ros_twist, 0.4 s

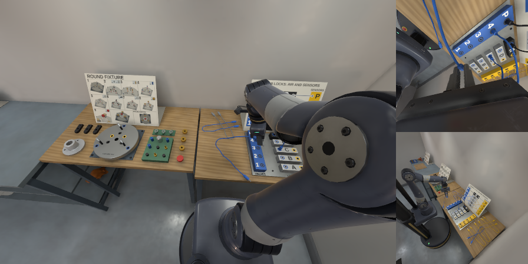R 358 -81 202, -13 -33 -93, 93 -37 0, 12. Base. Camera 16 158 662, 63 4 -78, 6 -100 0

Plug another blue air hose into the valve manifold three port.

twist: {linear: {x: 0.072, y: -0.075, z: 0.011}, angular: {x: 0.82, y: -0.48, z: -0.62}}
gripper: {position: 0.000}
cmd_vel: {linear: {x: 0.000, y: 0.000}, angular: {z: 0.000}}
